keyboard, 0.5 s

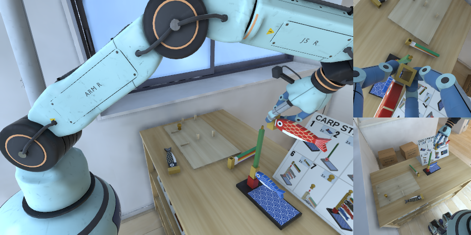R 273 272 480, -27 81 52, 89 1 46, 10, tips 0 -28 146, 5 2 146, -5 2 146. Base. Camera 606, -3 47 88, 100 7 0

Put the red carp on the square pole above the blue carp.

> a7 f5 w32 z14
